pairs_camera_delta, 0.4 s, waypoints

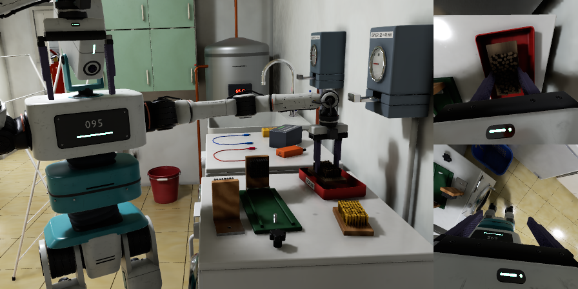R -320 -125 925, 3 97 26, -89 15 -44, 128. L 405 89 1435, 3 97 26, 99 -8 15, 61. Base. Camera 533, -3 -97 -26

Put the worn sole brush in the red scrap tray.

R: position x=+0 y=+0 z=+0 | L: position x=+1 y=+29 z=+8 rotation rx=-0.1 ry=+0.0 rz=+0.0 grip=-10 | base forward=+0 left=+0 turn_left=+0.0
